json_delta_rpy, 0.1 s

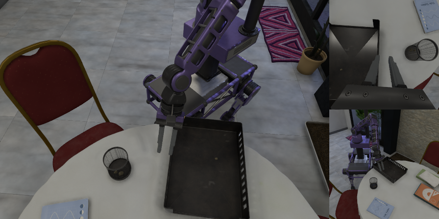R 578 338 118, 40 26 -88, 62 -78 5, 26. Camera 805 605 799, -39 -46 -80, -76 65 0

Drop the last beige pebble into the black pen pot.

{"arm": {"position": {"x": -20.6, "y": 13.5, "z": -4.3}, "rotation": {"roll": -1.7, "pitch": 2.3, "yaw": 2.3}}}
